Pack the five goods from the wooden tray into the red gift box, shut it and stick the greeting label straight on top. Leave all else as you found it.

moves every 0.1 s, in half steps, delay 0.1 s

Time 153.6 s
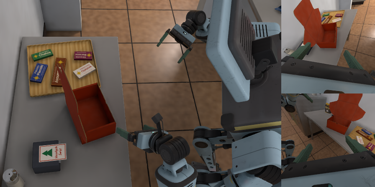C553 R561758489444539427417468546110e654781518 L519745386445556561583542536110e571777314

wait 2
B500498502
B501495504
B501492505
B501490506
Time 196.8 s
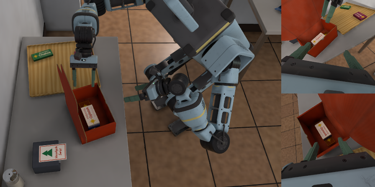C553 R471775452501577436400499497064e473754561 L520769440418557512541542581110e612789401

R491504549500538500500
R492506552500538500500
R494506552500538500500
R494508552500538500500
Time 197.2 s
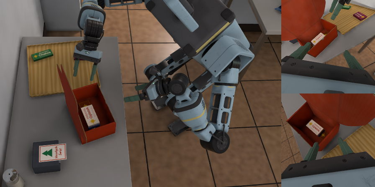C553 R469775463482576438403499526064e472755571 L520769440418557512541542581110e612789401

R496508554500538500500
R495510556500538500500
R498510555500538500500
R499512557500538500500e501500523
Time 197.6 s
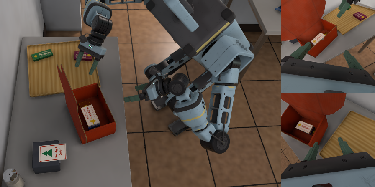C553 R468777475465576445415499552064e472756578 L520769440418557512541542581110e612789401

R501514558500538500500e501500523
R501514558500538500500
R503514558500538500500
R503516560500538502500
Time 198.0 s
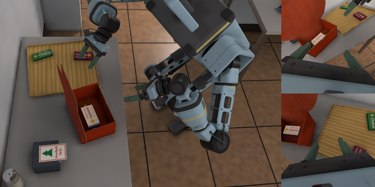C553 R468780488451575457433499575064e473757583 L520769440418557512541542581110e612789401

R503516560500538502500
R503516560500538500500e499496512
R505516561500538500500e495474515
R505516561500536500500e497468514
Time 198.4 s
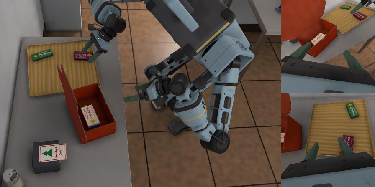C553 R469783501440575472458500591064e473758586 L520770440419557512541542581110e612789401

R505514559500536500500e497472512
R506514555500534500500e498480508
R504512544500528500500e499486506
R503508531500520500500e499490504
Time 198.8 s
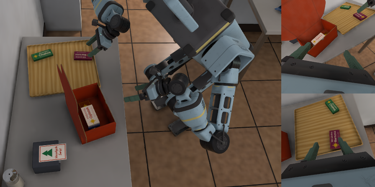C553 R470786514434575489483500599064e473752589 L520769440418557512541542581110e612789401

R502504517500510500500e500492502
Re500498500
hold
hold
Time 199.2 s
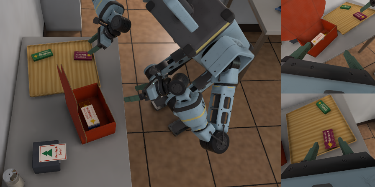C553 R470787518433574495493500600064e472751590 L520769440418557512541542581110e611789400

R484518498500500500497e501488506
R468538497e501478513
R459550499e501482515
R461554499e503504513
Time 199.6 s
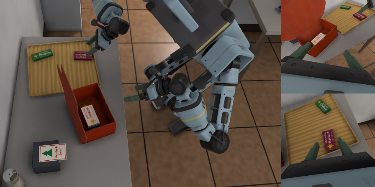C553 R467792518433575495493500600061e472749591 L520769440418557512541542581110e612789401

R471548500e504518509
R486536499500498500500e503514503
R496520499
hold
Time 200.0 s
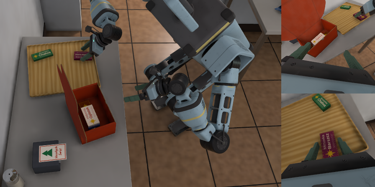C553 R461802518434575495492500600061e473750593 L520769440418557512541542581110e612789401

hold
R500500500500500500496
R500500500
R500500500500500500496
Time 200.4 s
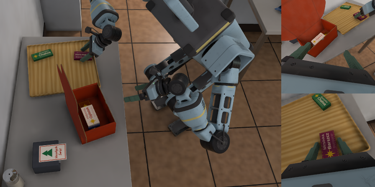C553 R461803518434575495492500600057e473751593 L520769440418557512541542581110e612789401

hold
R500500500500500500496
hold
R500500500500500500496
